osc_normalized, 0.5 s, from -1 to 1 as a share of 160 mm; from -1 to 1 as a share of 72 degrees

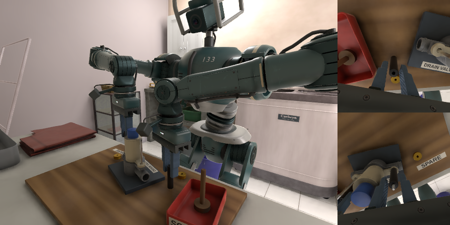R 412 -43 926, 0 0 -100, -21 -98 -1, 25. L 395 132 867, -1 0 -100, -22 -97 0, 25. Base. Camera 714 437 1125, -70 -68 -23, -70 72 0

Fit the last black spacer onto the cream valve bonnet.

[0.000, 0.000, 0.000, 0.000, 0.000, 0.000, 0.54, 0.000, 0.000, -0.002, 0.000, 0.000, 0.000, 1.00, 0.000, 0.000, 0.000]
